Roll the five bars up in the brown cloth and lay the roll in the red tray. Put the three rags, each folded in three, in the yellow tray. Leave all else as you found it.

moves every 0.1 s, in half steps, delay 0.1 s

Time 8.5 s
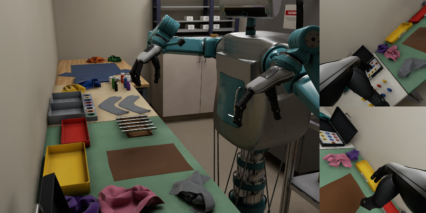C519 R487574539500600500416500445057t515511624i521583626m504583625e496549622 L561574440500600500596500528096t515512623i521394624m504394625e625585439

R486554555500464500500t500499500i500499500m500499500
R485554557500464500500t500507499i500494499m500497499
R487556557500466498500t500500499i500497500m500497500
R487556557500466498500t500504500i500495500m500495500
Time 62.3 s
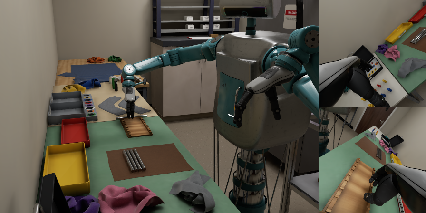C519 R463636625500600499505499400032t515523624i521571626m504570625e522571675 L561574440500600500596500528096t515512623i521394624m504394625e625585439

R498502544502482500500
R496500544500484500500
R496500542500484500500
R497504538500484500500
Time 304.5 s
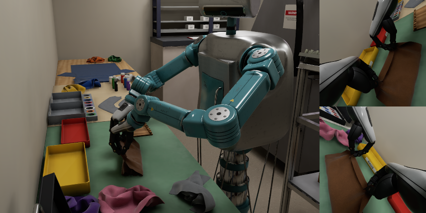C519 R460631544497600497420496440000t516542623i522555625m504554624e491595632 L464631510496600501592504461000t514458622i521445625m504446623e540583449

hold
hold
hold
L500502500
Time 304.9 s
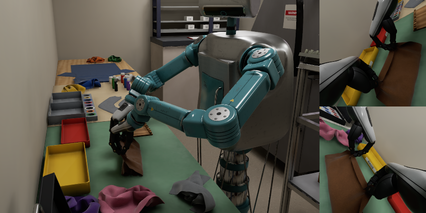C519 R460631544497600497420496440000t516542623i522555625m504554624e491595632 L464631510496600501592504461000t514458622i521445625m504446623e540583449

R498502500 L498504499
R496508501500502500500e498496500 L496508499
R492516502 L493516498500498500500
R488522501500504500500 L489524496500496500500
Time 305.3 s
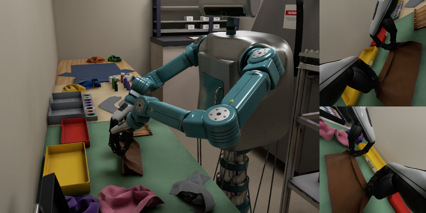C519 R459632544497600498420496440000t516542623i522555625m504554624e491595632 L464632510496600501592504461000t514458622i521445625m504446623e540584449

R486530501 L486528495500496500500
R486532501500504500500 L486530493500496500500
R488532503500504500500 L490532494500496500500
R493532504500504500500 L493530496500496500500
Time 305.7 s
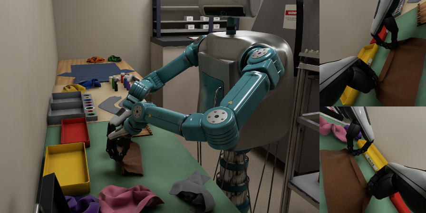C519 R457638544497600498418496442000t516542623i522555625m504554624e492596632 L461638509497600501593503464000t514458622i521445625m504446623e540586451

R495528505 L495528495
R497526505 L497526495
R497524505 L499524496
R499520502500502500500m500498499 L501520496
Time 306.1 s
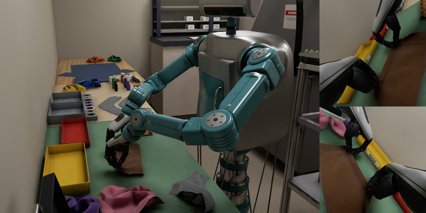C519 R455644545497600498418496444000t516542623i522555625m504555624e493599632 L460644508497600501594503465000t514458622i521445625m504446624e540589453

R499512502 L500512498
L500504498500498500500
hold
hold
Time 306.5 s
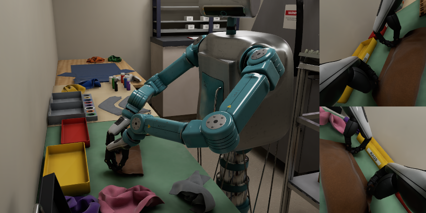C519 R455647545497600498417496444000t516542623i522555625m504555624e494600632 L460647508497600501594503466000t514458622i521445625m504446624e540590453

hold
hold
hold
hold
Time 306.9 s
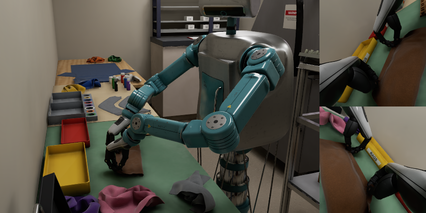C519 R455647545497600498417496444000t516542623i522555625m504555624e494600632 L460647508497600501594504466000t514458622i521445625m504446624e540590453

hold
hold
hold
hold
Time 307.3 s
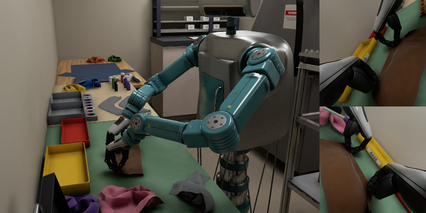C519 R455647545497600498417496444000t516542623i522555625m504555624e494600632 L460647508497600501594503466000t514458622i521445625m504446624e540590453

hold
hold
hold
hold
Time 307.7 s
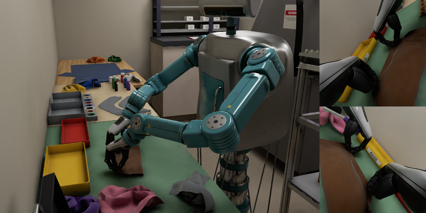C519 R455647545497600498417496444000t516542623i522555625m504555624e494600632 L460647508497600501594503466000t514458622i521445625m504446624e540590453

hold
hold
hold
hold
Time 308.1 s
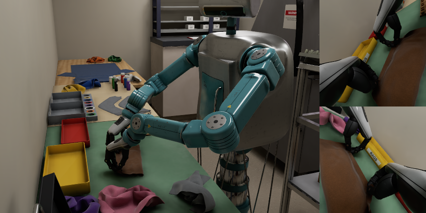C519 R455647545497600498417496444000t516542623i522555625m504555624e494600632 L460647508497600501594503466000t514458622i521445625m504446624e540590453

hold
hold
hold
hold
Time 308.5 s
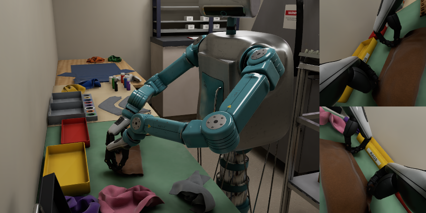C519 R455647545497600498417496444000t516542623i522555625m504555624e494600632 L460647508497600501594503466000t514458622i521445625m504446624e540590453

hold
hold
hold
hold
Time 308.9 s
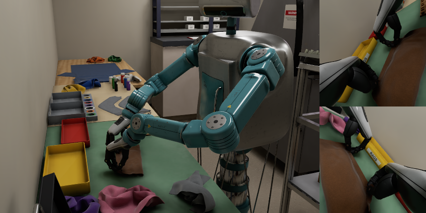C519 R455647545497600498417496444000t516542623i522555625m504555624e494600632 L460647508497600501594503466000t514458622i521445625m504446624e540590453

hold
hold
hold
hold
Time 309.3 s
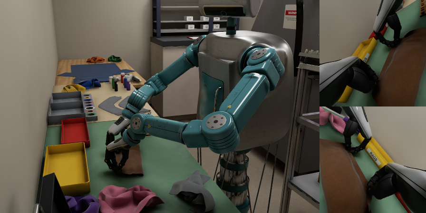C519 R455647545497600498417496444000t516542623i522555625m504555624e494600632 L460647508497600501594503466000t514458622i521445625m504446624e540590453

hold
hold
hold
hold
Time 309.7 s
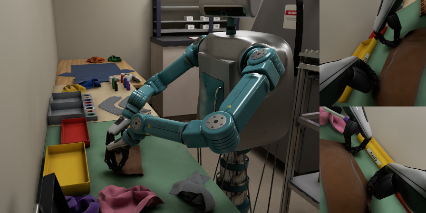C519 R455647545497600498417496444000t516542623i522555625m504555624e494600632 L460647508497600501594503466000t514458622i521445625m504446624e540590453

hold
hold
hold
hold
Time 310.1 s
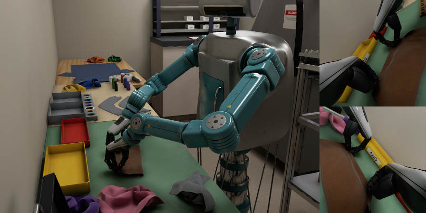C519 R455647545497600498417496444000t516542623i522555625m504555624e494600632 L460647508497600501594503466000t514458622i521445625m504446624e540590453

hold
hold
hold
hold
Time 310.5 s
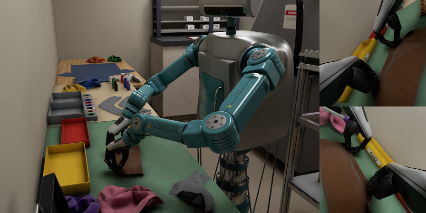C519 R455647545497600498417496444000t516542623i522555625m504555624e494600632 L460647508497600501594503466000t514458622i521445625m504446624e540590453

hold
hold
hold
hold
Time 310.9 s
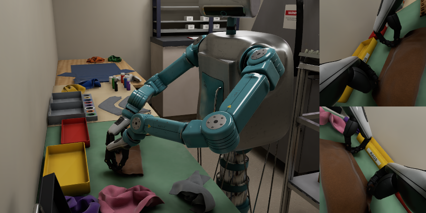C519 R455647545497600498417496444000t516542623i522555625m504555624e494600632 L460647508497600501594503466000t514458622i521445625m504446624e540590453

hold
hold
hold
hold
